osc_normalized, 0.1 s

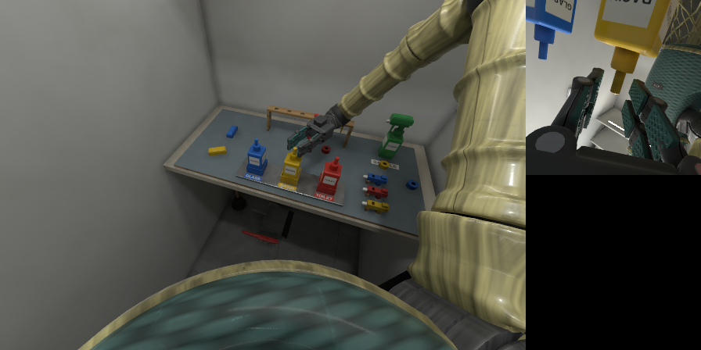R 607 -246 185, -46 88 -9, -89 -46 1, 36. Camera 126 -18 643, 63 -15 -76, -22 -97 0

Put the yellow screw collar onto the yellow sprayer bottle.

[0.000, 0.000, 0.000, 0.000, 0.000, 0.000, 0.35]
